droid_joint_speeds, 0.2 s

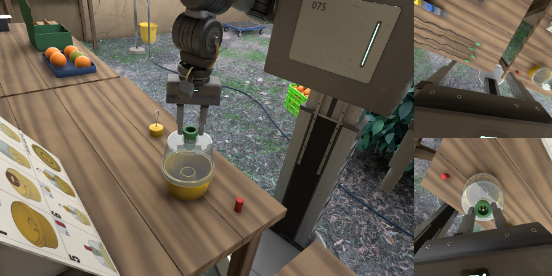R joints 112 20 -113 116 -68 13 137, 465 -145 996, 0 0 -100, 73 -69 0, 36. L joints 134 26 -130 88 -75 39 143, 561 294 1159, 0 0 -100, 0 -100 0, 110. Torso joints 745. Base. Camera 864 226 1340, -65 -52 -56, -67 74 9

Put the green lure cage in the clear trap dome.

[-0.04, 0.00, -0.01, 0.00, 0.01, -0.05, 0.00, 0.72, 0.00, 0.01, 0.00, 0.01, 0.00, 0.00, 0.00, 0.00, 0.000, 0.000, 0.000, 0.00]
